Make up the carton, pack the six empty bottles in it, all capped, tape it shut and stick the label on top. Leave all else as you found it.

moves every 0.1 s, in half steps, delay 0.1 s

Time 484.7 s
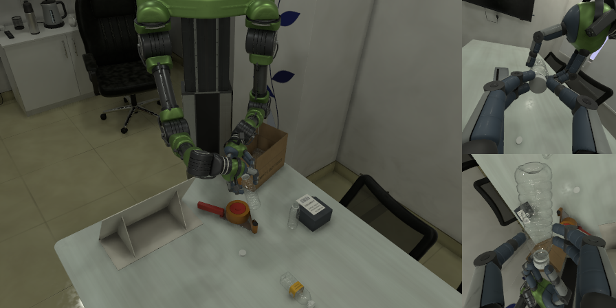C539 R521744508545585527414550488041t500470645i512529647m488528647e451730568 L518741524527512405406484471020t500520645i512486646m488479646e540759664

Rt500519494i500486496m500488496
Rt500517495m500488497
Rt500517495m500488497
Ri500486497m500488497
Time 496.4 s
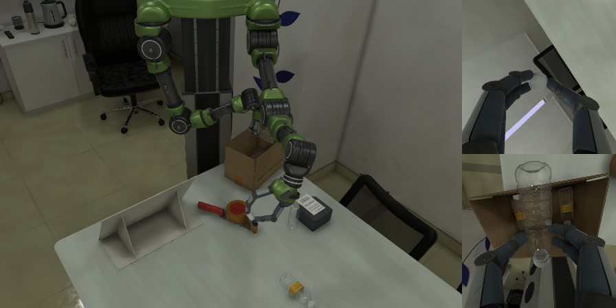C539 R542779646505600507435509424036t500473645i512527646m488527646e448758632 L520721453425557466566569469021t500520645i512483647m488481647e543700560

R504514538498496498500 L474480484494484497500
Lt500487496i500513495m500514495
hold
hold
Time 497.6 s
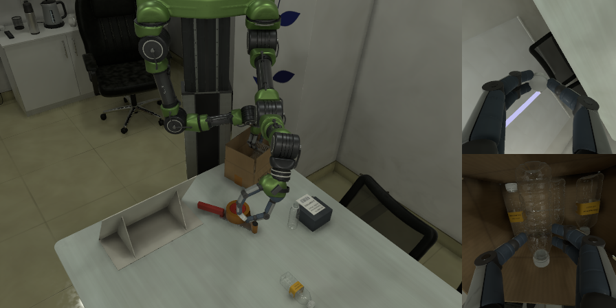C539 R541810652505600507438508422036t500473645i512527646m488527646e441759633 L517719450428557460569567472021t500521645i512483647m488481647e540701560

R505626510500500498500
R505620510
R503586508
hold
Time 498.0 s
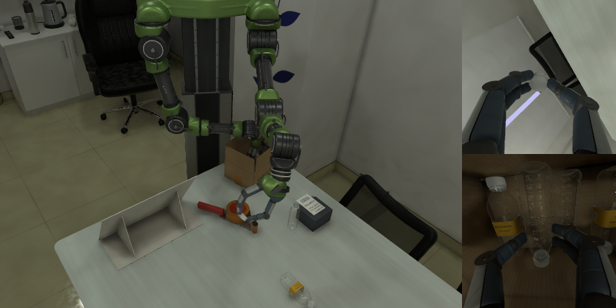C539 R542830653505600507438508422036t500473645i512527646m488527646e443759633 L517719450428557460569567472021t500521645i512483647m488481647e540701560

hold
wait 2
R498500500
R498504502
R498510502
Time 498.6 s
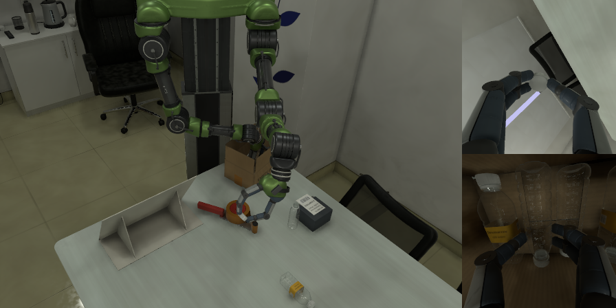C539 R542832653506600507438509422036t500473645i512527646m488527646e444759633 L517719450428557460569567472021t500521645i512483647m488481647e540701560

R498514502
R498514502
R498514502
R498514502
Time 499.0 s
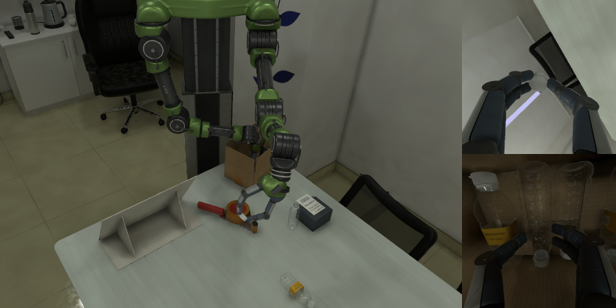C539 R542834653506600507438509422036t500473645i512527646m488527646e444758633 L517719450428557460569567472021t500521645i512483647m488481647e540701560

R500514502
R500514502
R498514502
R498500502
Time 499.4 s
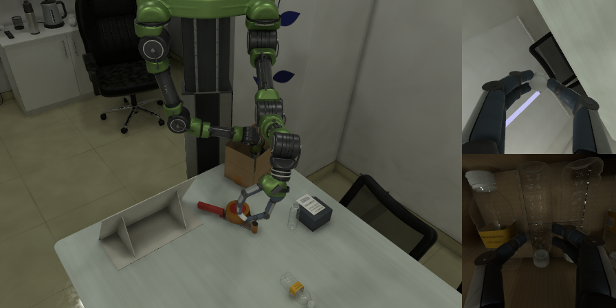C539 R542836653506600506438509422036t500473645i512527646m488526646e445758633 L517719450428557460569567472021t500521645i512483647m488481647e540701560

hold
hold
hold
R498498500
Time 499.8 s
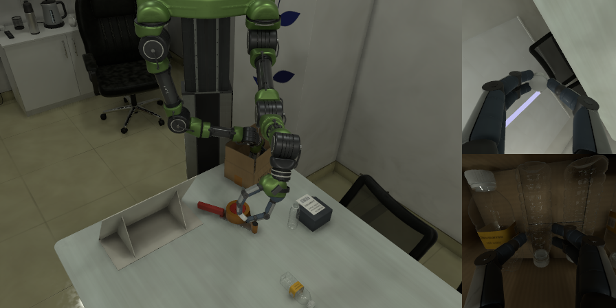C539 R542836653505600506438508422036t500473645i512527646m488526646e445758633 L517719450428557460569567472021t500521645i512483647m488481647e540701560

hold
Rt500508498i500493498
Rt500504499i500497499m500496499
Rt500499500i500501500m500501500
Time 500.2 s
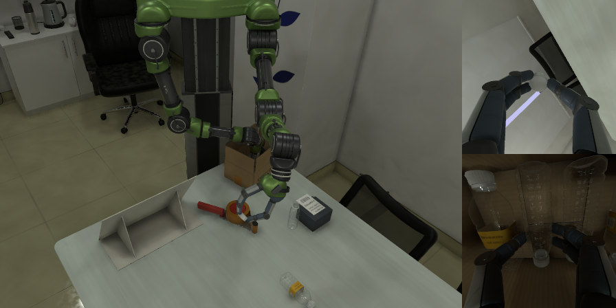C539 R542836653506600507438509422038t500472645i512527646m488527646e445758633 L517719450428557460569567472021t500521645i512483647m488481647e540701560

Rt500498500i500502500m500502500
Rt500498500i500503500m500503500
Rt500497500i500504500m500504500
Rt500494500i500506500m500506500
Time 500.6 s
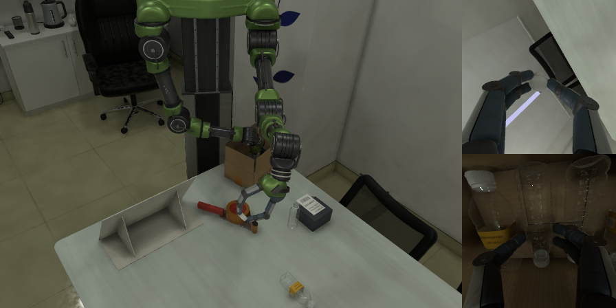C539 R542836653506600507438509422043t500470645i512530646m488530646e445758633 L517719450428557460569567472021t500521645i512483647m488481647e540701560

hold
hold
hold
R498498502
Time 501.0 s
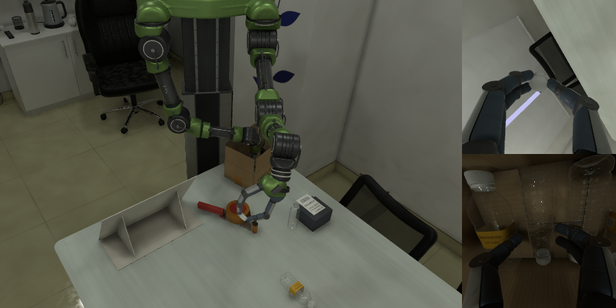C539 R542836653506600507438509422052t500465645i512534646m488534646e445758633 L517719450428557460569567472021t500521645i512483647m488481647e540701560

R496486500
R496464500
R494434497
R494402497
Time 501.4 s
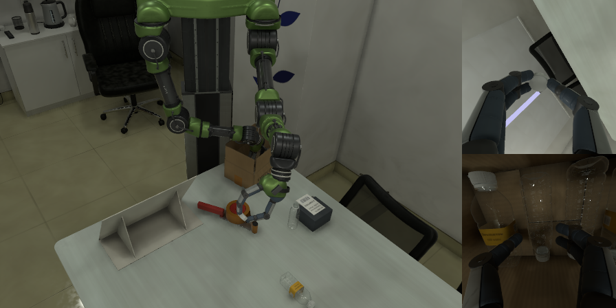C539 R542831653506600507438509422053t500465645i512535646m488534646e443759633 L517719450428557460569567472021t500521645i512483647m488481647e540701560

R493382495
R493370493
R491368493
R491366493
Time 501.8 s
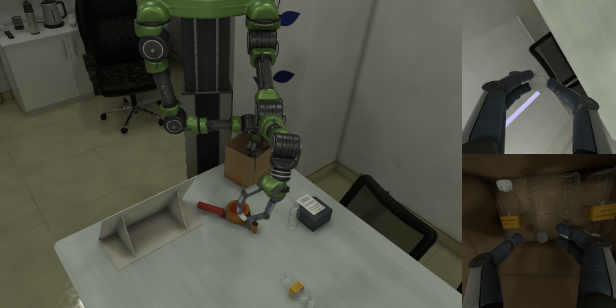C539 R541811652506600507438509422053t500464645i512535646m488534646e440759633 L517719450428557460569567472021t500521645i512483647m488481647e540701560

R491366493
R491368493
R487390473498504504500 L516514523504502498500
R481424442497512506500 L545542554511504493500
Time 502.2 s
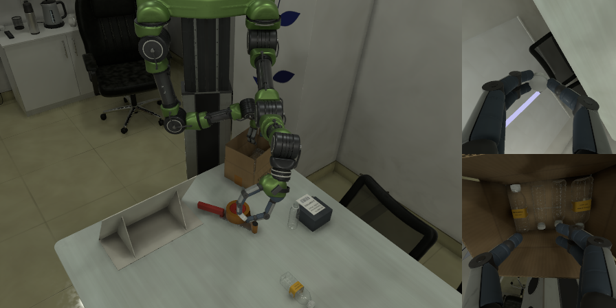C539 R539790650506600507437509422053t500464645i512535646m488534646e442759632 L517719451428557460569567472021t500521645i512483647m488481647e540701560

R476458412495518509500 L572568584517506490500
R474474396495524509500 L588584600523508490500
R474482392495526509500 L590588606523508492500
R474484390497528506500 L590590608526508494500
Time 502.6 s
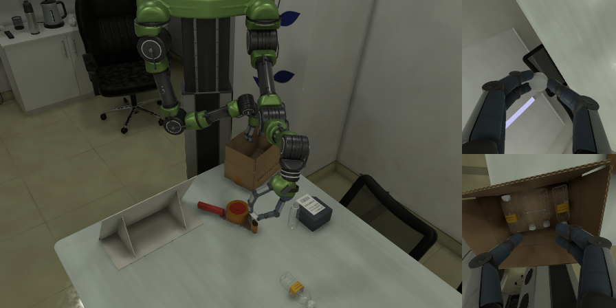C539 R536784634502600504429504430053t500464645i512535646m488534646e441759630 L530731465430565469572566477021t500521645i512483647m488481647e546713567

R472488390496528504500 L588590608526508496500
R472492390496528502500 L588590608526508496500
R470496388498530502500 L586590606524506494500
R470498388498530502500 L586590608521504490500
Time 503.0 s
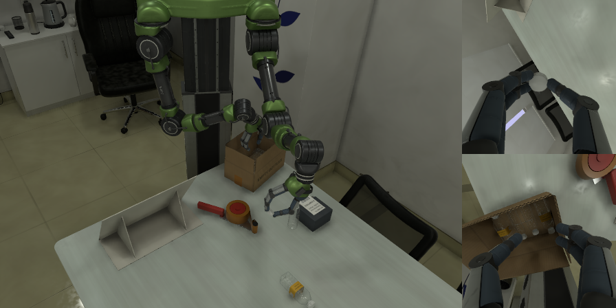C539 R531783616501600503418502442053t500464645i512535646m488534646e440759628 L545746482431570480573567483021t500521645i512483647m488481647e552724575

R470500388498532500500 L583590611521502486500
R470502390498532500500 L581590613520502482500
R468504391498532498500 L575590614520500476500
R468506391500532498500 L567590616519496470500
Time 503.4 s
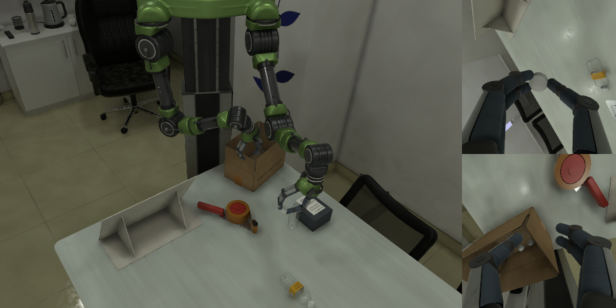C539 R527783598501600503409502458053t500464645i512535646m488534646e438759626 L559761500438577489578562490021t500521645i512483647m488481647e555734586

R468506389500532496500 L559588621519492464500
R468506391497532494500 L554588626520490456500
R468504391497532494500 L548584632519488450500
R468504391497530492500 L541580637517486442500
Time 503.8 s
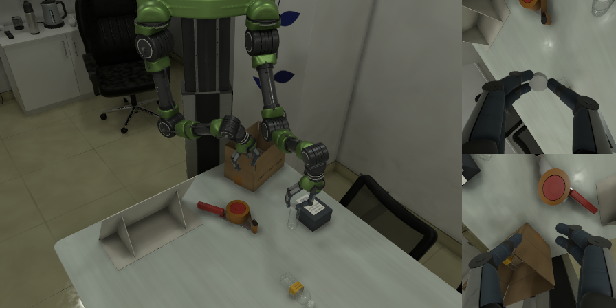C539 R521785578505600502403505477053t500464645i512535646m488534646e438759624 L570778522460592496592540501021t500521645i512483647m488481647e551746600

R468502389497530492500 L535576641514482434500
R470502388495530492500 L532572646511482429500
R476500410495526494500 L523554620508486439500
R485500445 L515530577504492459500
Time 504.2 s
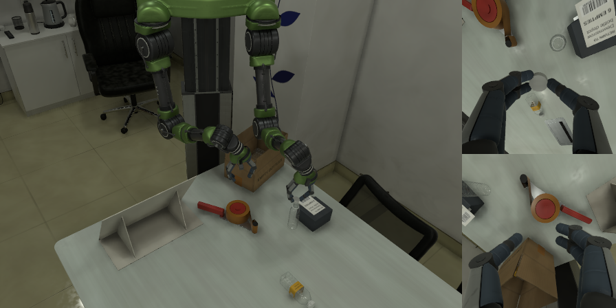C539 R517785561509600500401509492053t500464645i512535646m488534646e438759620 L576789543495600499599505511021t500521645i512483647m488481647e542756621

hold
hold
R498500500
L498500500
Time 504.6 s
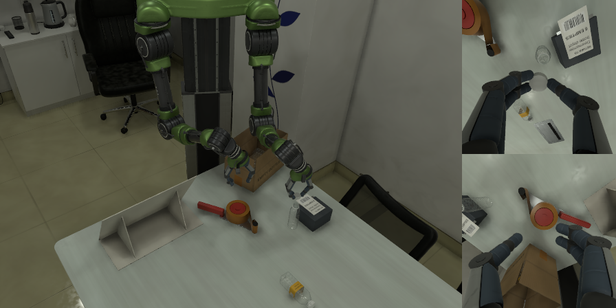C539 R516785559509600499401509494053t500464645i512535646m488534646e438758619 L577790546500600499599500512021t500521645i512483647m488481647e541757625

L498504504498500500500
R498498502500500498500 L499518514490500497500
R498498502 L502534526478500496500
L503546534469500495500
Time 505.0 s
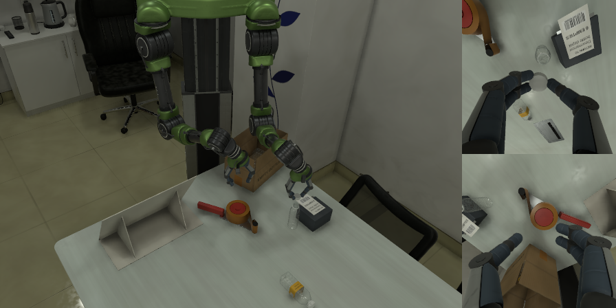C539 R516785559509600499401509494053t500464645i512535646m488534646e438758619 L577793547501600495599500512021t500521645i512483647m488481647e540758629

L506550538465500495500
L504552538465500495500
L503552534468500497500
L502544524476500498500
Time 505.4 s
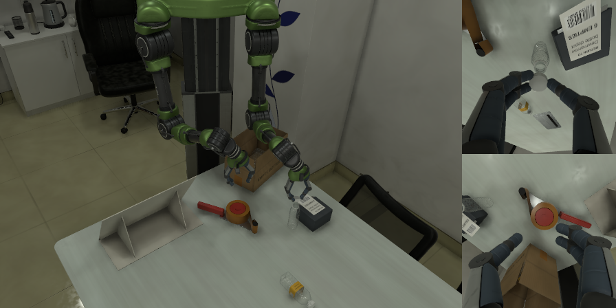C539 R516785559510600499401509494053t500464645i512535646m488534646e438758619 L578801552503597477599500512021t500521645i512483647m488481647e536760645

L499534514
L499522506
L498516502
L500508498
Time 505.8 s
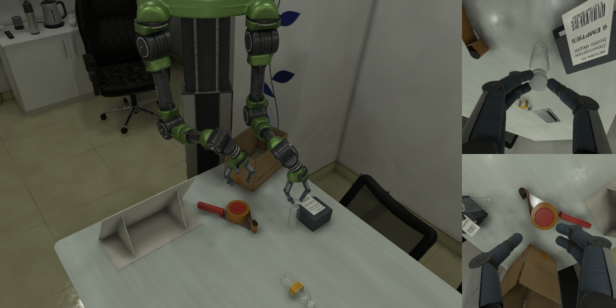C539 R516785559510600499401510494053t500464645i512535646m488534646e438758619 L578806553503596471599500512021t500521645i512483647m488481647e535760650

L500504496
L499498494
L499498492504500500500
L499500492518500502500
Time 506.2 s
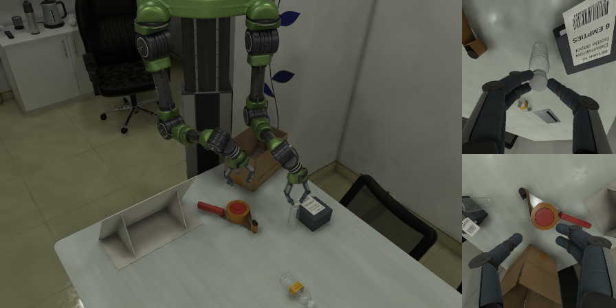C539 R516785559510600499401510494053t500464645i512535646m488534646e438758619 L579807552503596471599500512021t500521645i512483647m488481647e535760649

L501500490532500503500
L501502488545500506500
L499502488547500506500
L497502494535500505500
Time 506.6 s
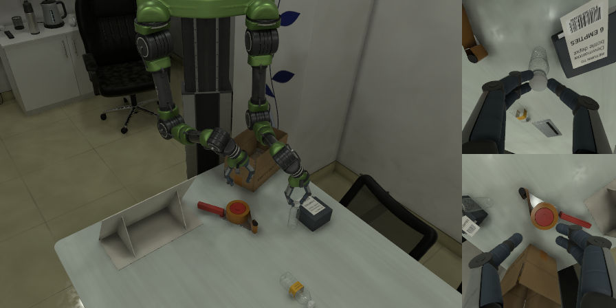C539 R516785559510600499401509494053t500464645i512535646m488534646e438758619 L579807551501600491599500512021t500521645i512483647m488481647e538760637

L498502502
L499504506
L499504506502500500500
hold
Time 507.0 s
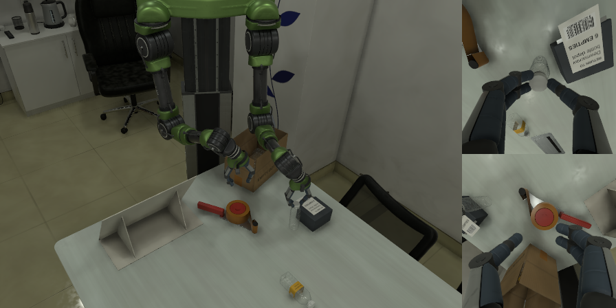C539 R516785559510600499401510494053t500464645i512535646m488534646e438758619 L579808551500600500599500512021t500521645i512483646m488481647e539759633

hold
hold
L500502502500544500500
L500502502500590500500
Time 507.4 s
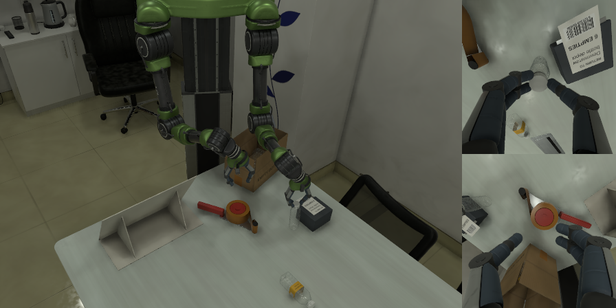C539 R516785559510600499401510494053t500464645i512535646m488534646e438758619 L579808551500600500600500508021t500521645i512483646m488482647e539759633

L500502504500626500500
L502502504498632500500
L502502502498600498500
L502500500
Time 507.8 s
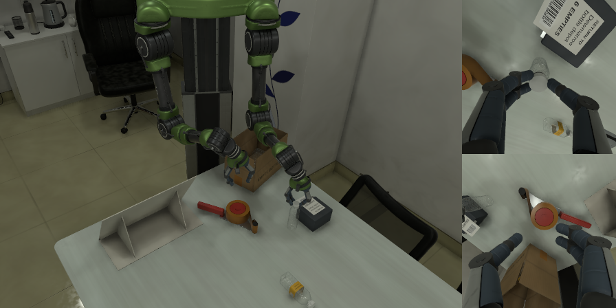C539 R516785559510600499401510494053t500464645i512535646m488534646e438758619 L579808551500600501581501442021t500521645i512483646m488482646e537760642

L500494500
L498480500
L498458502
L498436500
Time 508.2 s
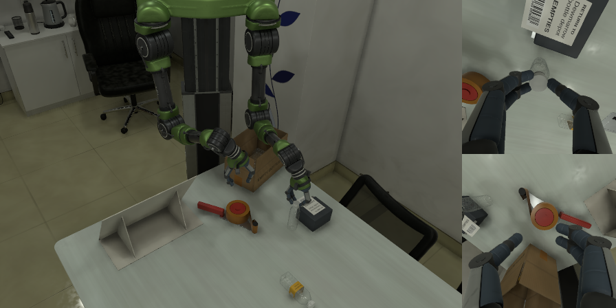C539 R516785559510600499401509494053t500464645i512535646m488534646e438758619 L579804551500600500578500437021t500521645i512484646m488482646e537760643

L499414490
L500404476
L500424476
hold
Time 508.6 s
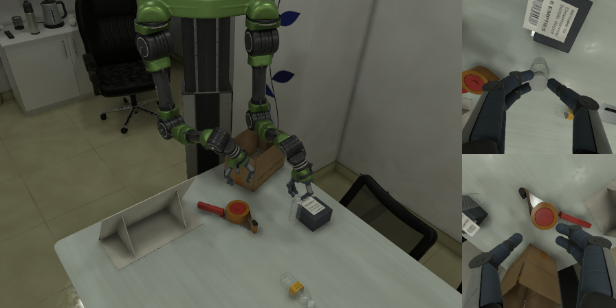C539 R516785559510600499401509494053t500464645i512535646m488534646e438758619 L579792548500600500578500437021t500521645i512484646m488482646e539760638

L500484496
hold
hold
hold
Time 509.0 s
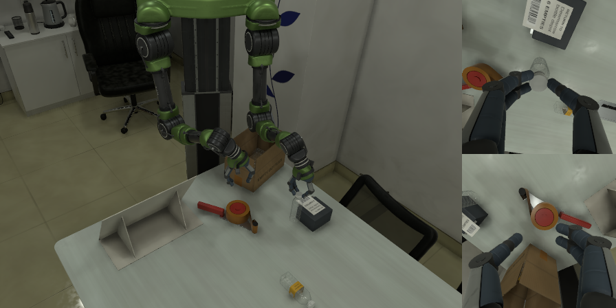C539 R516785559510600499401509494053t500464645i512535646m488534646e438758619 L579790548500600500578500437021t500521645i512484646m488482646e539760637

hold
hold
R499482484502498498500t500493500i500506500m500507500 L479484492496474524500
R499466466503498494500 L459470486491448549500
R499450450505496491500 L442458479486426568500
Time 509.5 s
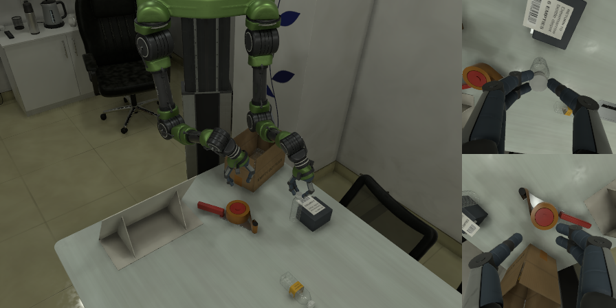C539 R516784558510599499401510494059t500461645i512537646m488537646e439758617 L578789547494600499581504442021t500521645i512484646m488482646e540759635

R501446444507496489500t500498500 L436456478487418574500
R499444442507496489500 L436456478487416576500
R499442442507496487500 L434456480487416578500
R497440444507494489500 L434456482487418578500
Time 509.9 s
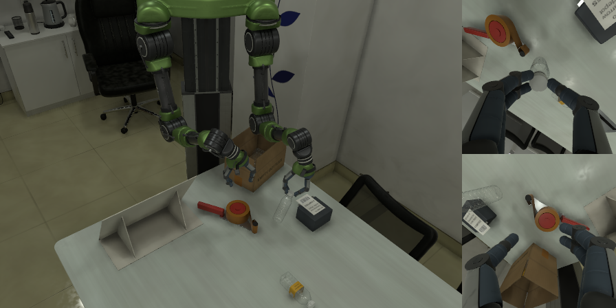C539 R517776549516599504402516492066t500458645i512540646m488541646e443756609 L567783543460589480591537480021t500521645i512484646m488482646e542759631

R497440446507494489500 L434456484489418577500
R495440446507494489500 L434456484491418577500
R495444448507494489500 L436458484493418577500
R495444448505494489500 L434456484493420579500
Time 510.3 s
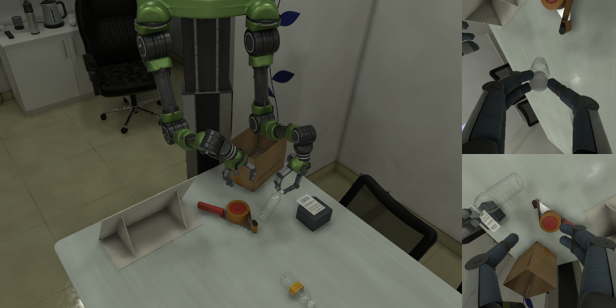C539 R517766540522597508403522490066t500458645i512540646m488541646e446752599 L556775539441565452568572515021t500521645i512484646m488482646e541759636

R495446450505494489500 L434456484495422579500
R495444450505494489500 L434454482497424581500
R495444450505494489500 L434452482499424580500
R495442448505494489500 L434452482502426582500
